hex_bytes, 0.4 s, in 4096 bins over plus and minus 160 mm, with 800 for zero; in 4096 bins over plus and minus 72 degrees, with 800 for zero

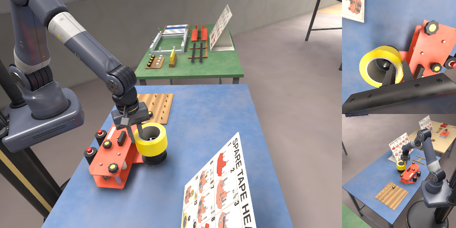R -166 482 513, 0 100 0, -92 1 -38, 20. Base. Camera 625, -6 61 79, 100 9 0

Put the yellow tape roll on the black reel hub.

7F980A82F80980B800FF8800800800
